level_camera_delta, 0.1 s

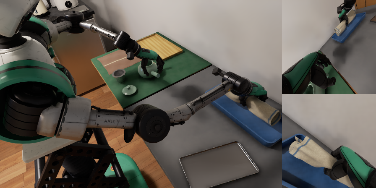R 342 631 569, 9 99 5, 88 -10 47, 10, tips 15 30 124, 21 57 125, 4 53 125, -13 63 121, -27 67 109. L -35 549 757, 4 100 1, -98 4 -17, 45, tips 15 -17 124, 21 -76 126, 4 -77 125, -13 -77 122, -28 -80 109. Base. Camera 692, -12 66 74, 98 17 0

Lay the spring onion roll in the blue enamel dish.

R497520498500500500490t500503500i500496499m500500500r500501500l500500500 L500500500500500500501t500500500i500500500m500500500r500499500l500500500
